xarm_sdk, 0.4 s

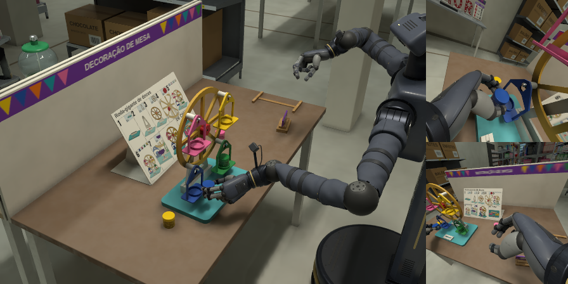R 443 -9 313, 9 68 -73, 99 -2 10, 20, tips 15 29 124, 24 64 126, 6 64 125, -10 40 66, -21 39 59. L 559 542 108, 89 -6 -44, -7 -100 0, 36, tips 15 -20 124, 24 -71 125, 7 -70 125, -10 -43 56, -22 -42 51. Base. Camera 2 1584 1049, 39 -75 -54, -89 -47 0
right.set_servo_cartesian([443.4, -9.1, 313.5, 172.2, -42.8, 94.1])
right.set_gripper_position(174)
right.move_thumb(15.4, 29.5, 124.3)
right.move_index(24.1, 63.9, 125.5)
right.move_middle(6.3, 64.3, 125.0)
right.move_ring(-9.8, 39.9, 66.0)
right.move_little(-21.3, 39.4, 59.4)
left.set_servo_cartesian([559.4, 542.1, 107.7, -179.8, -63.6, -3.9])
left.set_gripper_position(316)
left.move_thumb(15.5, -19.7, 124.5)
left.move_index(24.0, -70.7, 125.3)
left.move_middle(6.6, -70.2, 125.1)
left.move_ring(-10.0, -43.1, 56.0)
left.move_little(-21.8, -41.6, 51.0)
base.move(0.0, 0.0, 0.0)

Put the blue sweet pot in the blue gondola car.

right.set_servo_cartesian([443.8, -8.9, 313.4, 172.2, -42.8, 94.1])
right.move_thumb(15.4, 29.4, 124.7)
right.move_index(24.1, 64.5, 125.7)
right.move_middle(6.3, 64.2, 124.9)
right.move_ring(-9.8, 39.7, 66.1)
right.move_little(-21.2, 39.3, 59.1)
left.set_servo_cartesian([589.9, 541.0, 105.9, -179.5, -63.1, -4.7])
left.set_gripper_position(181)
left.move_thumb(15.5, -26.8, 123.6)
left.move_index(23.5, -67.4, 124.8)
left.move_middle(5.6, -67.7, 124.1)
left.move_ring(-10.3, -43.2, 56.2)
left.move_little(-21.5, -41.6, 50.9)
base.move(-0.1, 0.0, 0.0)
